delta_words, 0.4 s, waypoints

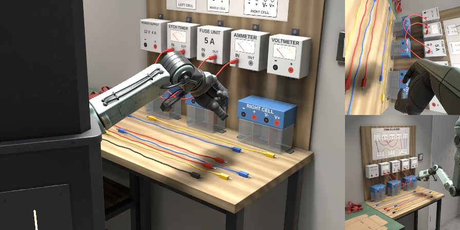R 154 438 1268, 70 71 7, -4 -6 100, 12, tips 22 34 129, 23 78 131, 8 52 89, -13 48 79. Base. Camera 592, 0 33 94, 100 0 0

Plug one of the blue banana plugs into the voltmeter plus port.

R right 47 down 117 near 93 tipnear 2 cw 20 tipright 1 open 1t500500500i501500500m500500500r500500500 B500500500
